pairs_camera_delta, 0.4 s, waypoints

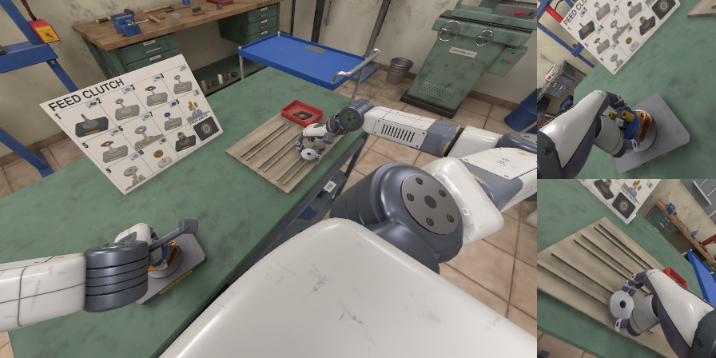R 147 -96 736, 0 62 78, -76 -51 40, 50, tips 15 13 125, 24 78 125, 6 78 125, -10 40 60, -21 40 54. L -259 173 473, -3 63 78, 64 61 -47, 51, tips 15 -14 124, 24 -79 125, 7 -80 126, -10 -43 56, -22 -42 51. Base. Camera 549, 0 -62 -78

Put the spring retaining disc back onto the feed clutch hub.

R: position x=+0 y=+0 z=+0 grip=-14 thumb thumb_x=+2 thumb_y=+31 thumb_z=-6 index index_x=-2 index_y=-15 index_z=-3 middle middle_x=+0 middle_y=-15 middle_z=-4 ring ring_x=+0 ring_y=+2 ring_z=-4 little little_x=+0 little_y=+1 little_z=-2 | L: position x=+0 y=+6 z=+7 rotation rx=+0.1 ry=+0.0 rz=+0.0 grip=-15 thumb thumb_x=+2 thumb_y=-29 thumb_z=-6 index index_x=-1 index_y=+15 index_z=-2 middle middle_x=+0 middle_y=+14 middle_z=-4 ring ring_x=+0 ring_y=+0 ring_z=+0 little little_x=+0 little_y=+0 little_z=+0 | base forward=+0 left=+0 turn_left=+0.0
